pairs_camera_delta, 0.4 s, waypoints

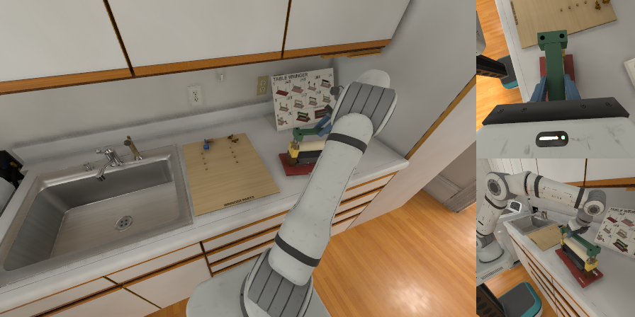R 335 -115 772, -55 64 53, -11 -69 72, 32. Base. Camera 649, 0 -72 -69

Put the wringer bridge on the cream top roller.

position x=+0 y=+6 z=+7 rotation rx=+0.0 ry=+0.2 rz=-0.3 grip=-32
